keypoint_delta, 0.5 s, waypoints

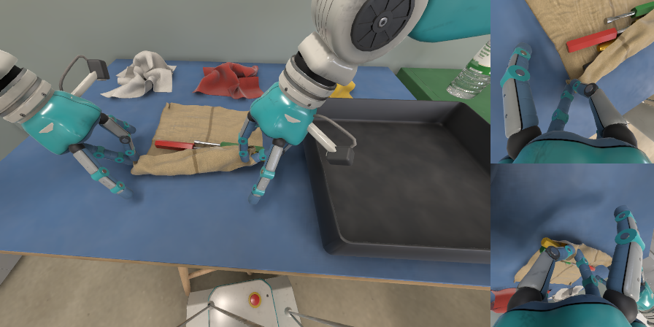R 13 238 202, -40 92 0, -92 -40 2, 0, tips 0 -2 122, 77 0 121, 0 10 126, -77 0 121. L -204 249 211, 38 91 13, 87 -40 29, 0, tips 0 5 125, 76 0 122, 0 -4 127, -75 0 122. Base. Head -9 52. Camera 277, 0 79 62, 100 0 0

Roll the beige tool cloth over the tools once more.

R488487484534508500532513500t500513492i499500500m500473482r501500500 L510471481479512478475507483t500482489i501500500m500529482r500500500 B500500500
